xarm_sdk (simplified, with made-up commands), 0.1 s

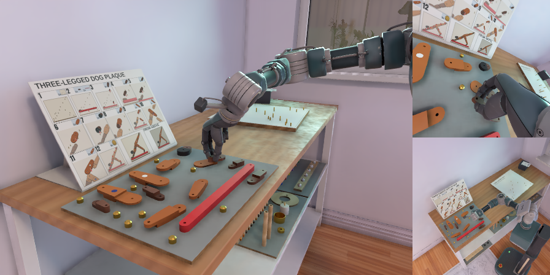R 588 0 56, 0 0 -100, 69 -73 0, 10, tips 15 34 124, 23 59 125, 7 60 125, -9 40 60, -21 40 54. Base. Camera 398 787 368, 25 -92 -31, -97 -26 0
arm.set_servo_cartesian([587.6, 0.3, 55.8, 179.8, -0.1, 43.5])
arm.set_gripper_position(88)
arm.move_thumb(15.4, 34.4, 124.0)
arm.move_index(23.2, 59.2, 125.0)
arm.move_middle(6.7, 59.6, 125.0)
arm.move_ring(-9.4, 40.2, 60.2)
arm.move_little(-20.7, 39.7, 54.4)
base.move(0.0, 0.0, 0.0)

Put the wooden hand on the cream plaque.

arm.set_servo_cartesian([571.1, -47.0, 80.6, 179.9, -0.2, 47.5])
arm.set_gripper_position(0)
arm.move_thumb(17.4, 55.4, 115.7)
arm.move_index(21.4, 48.3, 121.0)
arm.move_middle(5.8, 48.6, 120.0)
arm.move_ring(-9.4, 41.2, 57.2)
arm.move_little(-20.6, 39.7, 52.8)
base.move(0.0, -0.2, 0.0)
